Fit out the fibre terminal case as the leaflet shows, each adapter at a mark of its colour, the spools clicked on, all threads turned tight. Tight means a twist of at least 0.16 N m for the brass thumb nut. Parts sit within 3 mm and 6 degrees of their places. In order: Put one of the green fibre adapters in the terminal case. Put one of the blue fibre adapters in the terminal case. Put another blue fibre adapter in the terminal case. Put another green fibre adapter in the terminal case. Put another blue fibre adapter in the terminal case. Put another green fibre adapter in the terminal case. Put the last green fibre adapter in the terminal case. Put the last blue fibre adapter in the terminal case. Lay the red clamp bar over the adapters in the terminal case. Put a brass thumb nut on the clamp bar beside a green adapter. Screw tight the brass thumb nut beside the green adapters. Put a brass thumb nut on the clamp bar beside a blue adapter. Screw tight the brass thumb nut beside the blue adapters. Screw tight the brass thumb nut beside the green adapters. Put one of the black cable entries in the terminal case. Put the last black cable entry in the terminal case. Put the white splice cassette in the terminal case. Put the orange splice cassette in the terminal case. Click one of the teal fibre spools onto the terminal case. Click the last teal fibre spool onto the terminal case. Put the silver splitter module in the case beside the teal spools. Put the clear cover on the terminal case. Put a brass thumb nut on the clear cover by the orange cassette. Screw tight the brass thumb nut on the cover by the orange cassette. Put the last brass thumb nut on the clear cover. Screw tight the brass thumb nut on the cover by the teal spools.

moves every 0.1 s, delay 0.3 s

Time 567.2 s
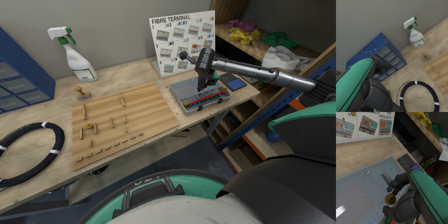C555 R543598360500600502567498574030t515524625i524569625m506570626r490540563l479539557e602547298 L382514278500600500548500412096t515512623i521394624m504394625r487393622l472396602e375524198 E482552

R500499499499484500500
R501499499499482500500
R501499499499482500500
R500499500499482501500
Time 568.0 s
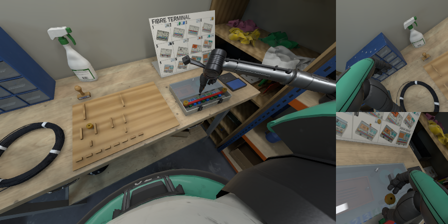C555 R543598360500600500535500593038t515520625i524574625m506573625r490540566l479539560e608543293 L382514278500600500548500412096t515512623i521394624m504394625r487393622l472396602e375524198 E482552

R500497500501451501500m500501500
R501497501501455502500
R501497501501457502500
R501498502501458501500
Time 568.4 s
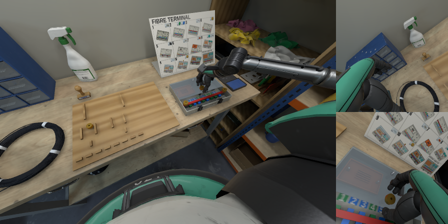C555 R543597359501600499468501595039t515520625i524574625m506574625r490540566l479539560e616536283 L382514278500600500548500412096t515512623i521394624m504394625r487393622l472396602e375524198 E482552

R500499502501457501500
R500500501500455501500e489508519
R500499501500450501500
R500499501500447500500
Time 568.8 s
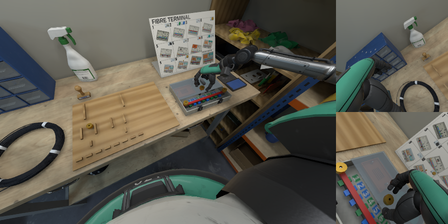C555 R544597359501600500418501558039t515520625i524574625m506574625r490540566l479539560e617534282 L382514278500600500548500412096t515512623i521394624m504394625r487393622l472396602e375524198 E482552

R499500500500445500500
R499500500500444500500
R499500500500444500500
R500500500500451499500
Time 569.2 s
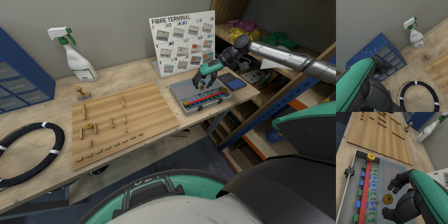C555 R544597360500600501401500490039t515520625i524574625m506574625r490540566l479539560e610539291 L382514278500600500548500412096t515512623i521394624m504394625r487393622l472396602e375524198 E482552

R500500500500471499500
R500500500499489498500
R501500499
hold
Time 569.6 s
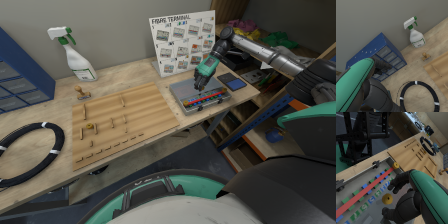C556 R543596360498600501432499427039t515520625i524574625m506574625r490540566l479539560e595545305 L382514278500600500548500412096t515512623i521394624m504394625r487393622l472396602e375524198 E482552

hold
hold
R500501500
hold
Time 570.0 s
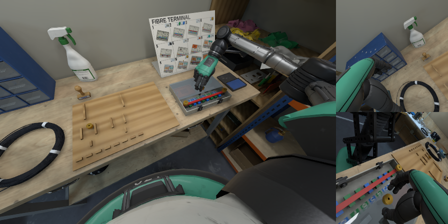C555 R543597359500600500435500424039t515520625i524574625m506574625r490540566l479539560e592545307 L382514278500600500548500412096t515512623i521394624m504394625r487393622l472396602e375524198 E482552

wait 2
R502501500t500504500i500496500m500496500
R503503499t500506499i499498500m500497499
Rt501519496i499492499m500491498r500501498l500501498
R501501500500501500500t500504500i500497500m500496500r500501500l500501500
R500500500t500501501i500496500m500497501
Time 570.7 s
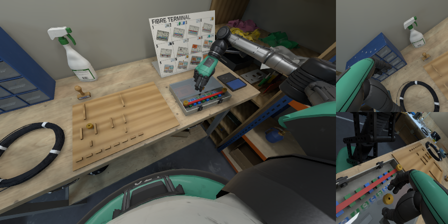C555 R544597360500600500435500424038t515521625i524574625m506574625r490540566l479539560e592545307 L382514278500600500548500412096t515512623i521394624m504394625r487393622l472396602e375524198 E482552

R500501500500505500500t500493501i500497500m500497501r500500501l500500501
R500500499500522500500i500496500m500496500
R500500499500542500500t500497500i500496500m500499500e533492473
R500499499500553500500t501515497i499496499m500495498r500500499l501500499
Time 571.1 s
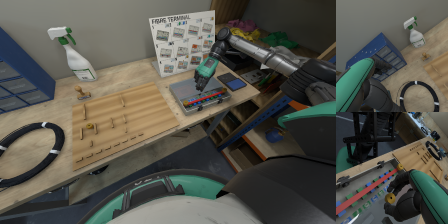C555 R544598359500600500434500425022t515531623i524568625m506568625r490541565l479540559e593546306 L382514278500600500548500412096t515512623i521394624m504394625r487393622l472396602e375524198 E482552

R500499498500555501500t502529491i498489497m500489495r500500497l501500497
R500499499500555501500t504536485i498485494m499484492
R499499499500554501500t504528488i499487495m499486493r500500497
R498498499500550501500t503524490i499488496m499485494r500500497l500500498
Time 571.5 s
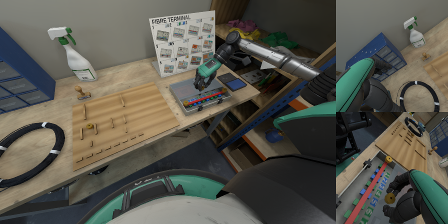C555 R544598359501600500410501456025t515525624i524565625m506565625r490541566l478539560e603543298 L382514278500600500548500412096t515512623i521394624m504394625r487393622l472396602e375524198 E482552

R498498499501545501500t502521492i498490497m500487495l500500498
R498498499500542500500t502517494i498493498m500490497r500500497l500500498
R498499499500541500500t502514495i499495498m500492497r500500497l501501498
R498499499500541500500t502510497i500497499m500494498l500501498
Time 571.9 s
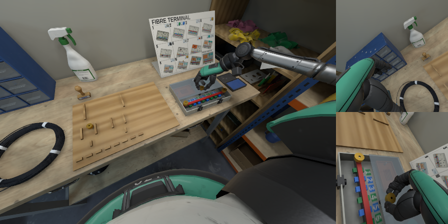C555 R544599359501600499408501539015t515533623i524563624m506564624r490541562l479540556e615537285 L382514278500600500548500412096t515512623i521394624m504394625r487393622l472396602e375524198 E482552

R498500499499543500500t501508498m500495498r500501497l500501498
R498500500499546500500m500493497l500500498
R499500500500550499500t502508498l500501498
R499500501500553498500t503510497i499496499m499492497r499501499e480517530
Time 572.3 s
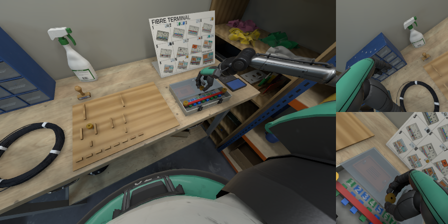C555 R544599359500600500440500580016t515533623i523563624m506565625r490541559l479540554e617534281 L382514278500600500548500412096t515512623i521394624m504394625r487393622l472396602e375524198 E482552

R499500501499555498500
R500499502499555498500t502511497r499501499
R500499501499544498500t501506499i500498500m500496499
R500499500500524498500t499500500i501500500m501501500r501499500
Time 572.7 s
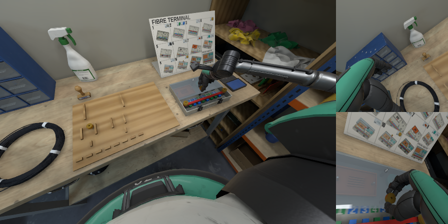C555 R544598359499600500503500600017t515532624i524563624m507565625r490541557l479541551e612539288 L382514278500600500548500412096t515512623i521394624m504394625r487393622l472396602e375524198 E482552

R501499500500496499500t500499500i500501500m501502500
R501499499500468500500t500499500i500502500m500502500
R501499498500451500500t500498500i500503500m500502500
R501499498500446500500t499498500i500504500m500503500
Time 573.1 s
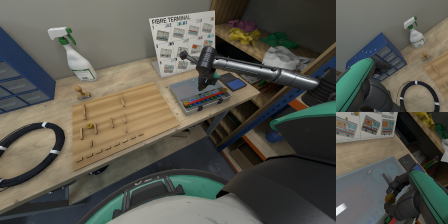C555 R543598359499600501566500575018t515531624i524563625m506565625r490542556l478542551e602546298 L382515278500600500548500412096t515512623i521394624m504394625r487393622l472396602e375524198 E482552

R501499498500446501500t499497500m500503500
R501499499500447501500i500501500r500500501l500500501
R501499500501450501500t500497500i500501500r499500503l500499501
R501498501501455501500t500497500i500501500r499499503l500498505
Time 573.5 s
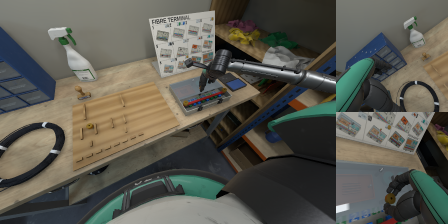C555 R543598360500600500524500597022t515529624i524566625m506567625r491541556l478542551e612539289 L382514278500600500548500412096t515512623i521394624m504394625r487393622l472396602e375524198 E482552

R502498501501458501500i500502500r500499507l500499503
R502499502501459501500l500499503
R501499502501458501500r500500504l501498503
R501500501500457501500r500500502
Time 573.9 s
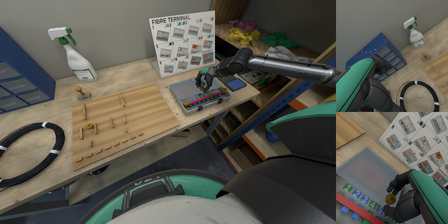C555 R544598359501600499446501584028t515526624i524568625m506570625r490541559l478540553e617534281 L382514278500600500548500412096t515512623i521394624m504394625r487393622l472396602e375524198 E482552

R501500501500453501500r500500502l501499503
R500500501500448501500e478517530
R500500501500445501500
R500500501500444500500l500501501
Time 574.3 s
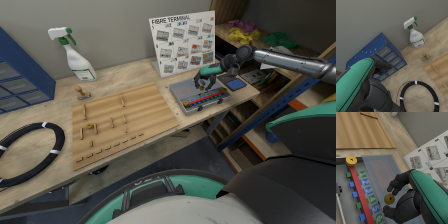C555 R544598359501600500408501539030t514524624i524570625m506570625r490540564l479538557e615536285 L382514278500600500548500412096t515512623i521394624m504394625r487393622l472396602e375524198 E482552

R500500501500444499500e460511538
R500500501500448499500t501502500m500498500
R500500500500467499500t501504500i500497500m500496500
R500501499499487499500m500496500
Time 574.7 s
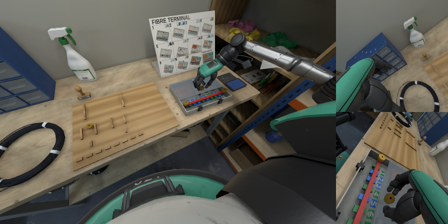C555 R544598359499600501406500465030t514524624i524570625m506570625r490540566l479538559e604544298 L382514278500600500548500412096t515512623i521394624m504394625r487393622l472396602e375524198 E482552

Rt500504500m500495500
R500500500500504499500t500503500i500497500
R500500500500523499500m500500501
R500500499500543500500i500497501m500501500
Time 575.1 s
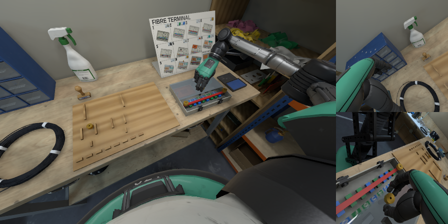C555 R544598359499600500434500425026t515527624i524568625m506567625r490540566l479539559e593546306 L382515278500600500548500412096t515512623i521394624m504394625r487393622l472396602e376524198 E482552

R501500498499553500500t500504499i499500500m500497499
R501499498499555500500t501513496i499496499m500492497r500500498l500500498
R500499499500555500500t502521493i498492497m499489496r500500497
R499499499500555501500t503518494m499491496l501500497
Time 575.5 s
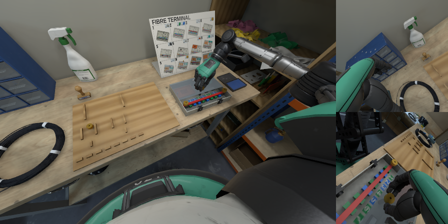C555 R544599359500600500415500447021t515530624i524565625m506565626r490540566l479539559e599545301 L382515278500600500548500412096t515512623i521394624m504394625r487393622l472396602e375524198 E482552

R498498498500550501500t503516495i499492498m500491497r500500497
R498498498500545501500t502515495i500493498m500492497r500500497l501501497
R498499498500542500500t502514496i500494498m500493497
R498499498500541500500t503512497i499495499m500493498r500500497l500500498
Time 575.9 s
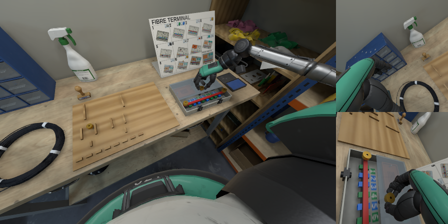C555 R544599359501600499403501523016t514532623i523564625m506563625r491540564l479539557e612539288 L382515278500600500548500412096t515512623i521394624m504394625r487393622l472396602e375524198 E482552

R497499498500541500500t503510497i499497499m500494498r499500497l500500498
R497500498500543500500l500500498
R497500499500547500500t503508498i500497499m500495498r500501498l500501498
R497500500500550499500t503507498r500501498e488512521
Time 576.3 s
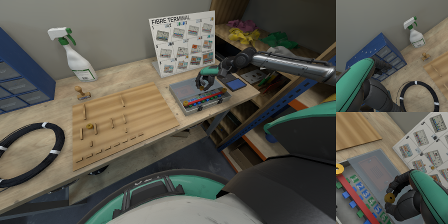C555 R544599359501600499434501575017t514532624i524564625m506563625r491540560l479540554e617534281 L382515278500600500548500412096t515512623i521394624m504394625r487393622l472396602e375524198 E482552

R497500500500553499500l500501499
R498499501500554499500t503508498r500501499l500501499
R498500502500555499500t503509498m500494498
R498499502500544498500t501505499i500498500m500497499
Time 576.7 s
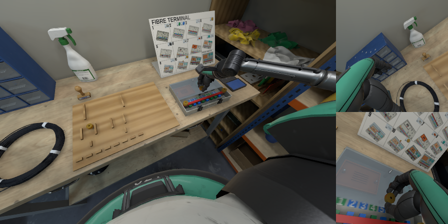C555 R544598359499600499485500599017t514532624i523564625m506564625r490540558l479540552e614537285 L382514278500600500548500412096t515512623i521394624m504394625r487393622l472396602e375524198 E482552

R499499501500524498500t500501500i500501500m500501500r500499500l500499501
R499499501500496499500t500499500m500501500
R499499500500469500500t501499500i500502500m500502500
R500498499500451501500t501498500i500503500m500502500
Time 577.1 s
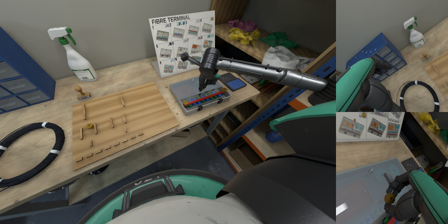C555 R544598360499600500562500579018t514531624i524564625m507563625r490541557l478541551e603545298 L382514278500600500548500412096t515512623i521394624m504394625r487393622l472396602e375524198 E482552

R501498498500445501500t501498500i500504500m500503500
R500498498501446501500t500497500m500503500
R500499499501448501500t500497500i500501500m500503500r500500501l501500501
R501499499501450501500t500497500i500501500r500500504l501499502
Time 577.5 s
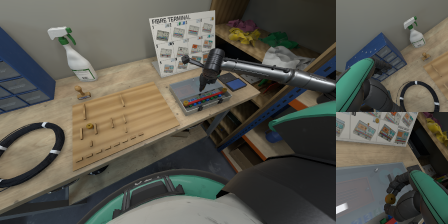C555 R543598360500600500543500590021t514529624i524565625m506566626r490540557l478540552e609542292 L382514278500600500548500412096t515512623i521394624m504394625r487393622l472396602e375524198 E482552

R502499501501455501500t501498500r500500507l501499505
R502499502501458502500
R502499502501459501500t501499500i500501501l500499503
R501499501501459501500r500500502l500500502
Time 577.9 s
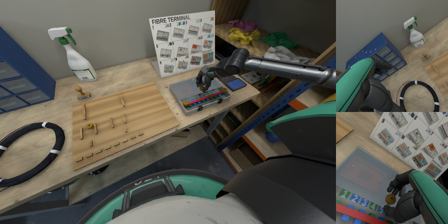C555 R543598359501600499460501592028t514526624i524569625m506570625r491540558l479540553e617535282 L382514278500600500548500412096t515512623i521394624m504394625r487393622l472396602e375524198 E482552

R500499501500457501500r500500502l500500502
R501500501500453501500e484513525
R501500501500448500500
R500500501500445500500l500500501
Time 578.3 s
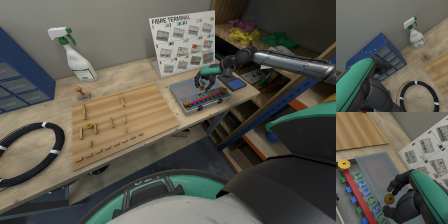C555 R544598359501600500415501553031t515524624i524570626m506570625r491540564l479539557e616535283 L382514278500600500548500412096t515512623i521394624m504394625r487393622l472396602e375524198 E482552

R500500501500444500500
R500500501500444500500e460511538
R500500501500448499500
R500500500500467499500
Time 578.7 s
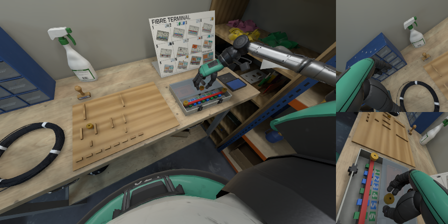C555 R544598359500600501401500484031t515524624i524570626m506570625r491540566l479539559e607542294 L382514278500600500548500412096t515512623i521394624m504394625r487393622l472396602e375524198 E482552

R500500499499487499500
hold
R501500500500499499500
hold
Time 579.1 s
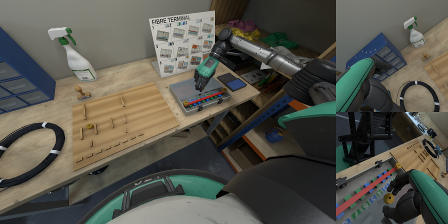C555 R544598360499600500431499428031t515524624i524570626m506570625r491540566l479539560e593545306 L382515278500600500548500412096t515512623i521394624m504394625r487393622l472396602e375524198 E482552

R500500500
Rt500502501i500496500m500497500
R500500499500501500500t500504501i500494500m500495500
R501501499t500505500i500494500m500495500
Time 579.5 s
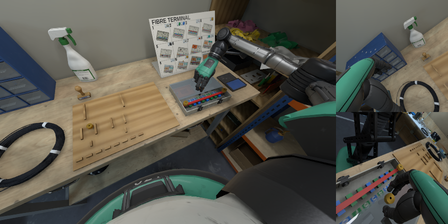C555 R544598360499600500435500424031t515524624i524570626m506570625r491540566l479539560e592545307 L382514278500600500548500412096t515512623i521394624m504394625r487393622l472396602e375524198 E482552

R501501499500501500500t500504499i500497499m500498499
R500501500500505500500t501512497i499493498m500494498r499500498l500500498
R500500500500523500500t501518494i499491497m499491496r500500497l501500497
R500500499500542500500t501514496i499492498m499492498
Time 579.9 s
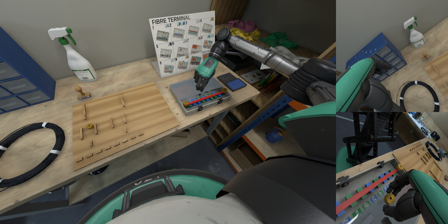C555 R544598359500600500435500424023t515527625i524565626m506566626r491540566l479539560e593545306 L382515278500600500548500412096t515512623i521394624m504394625r487393622l472396602e375524198 E482552

R500499499500552500500r500500497l501501497
R500499499500555500500t501513496r500500497
R499499499500555500500t501512496i499494498l500500498
R499499499500554501500t501510497i499495499m500495498r500500497l500500498
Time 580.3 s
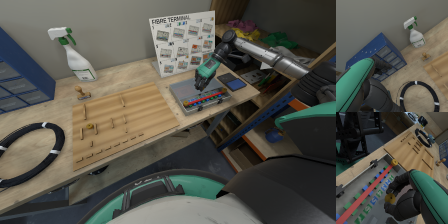C555 R544599359500600500415500448016t515532624i524562625m506564625r490540563l479539557e600545301 L382515278500600500548500412096t515512623i521394624m504394625r487393622l472396602e375524198 E482552

R499499499500550501500t501508498i499496499l500500498
R499499499500545501500t501508498i499497499m500496498r500501497l500501498
R499499499500542500500t501506498l500501498
R499500499500541500500t502506499i499498500m500497499
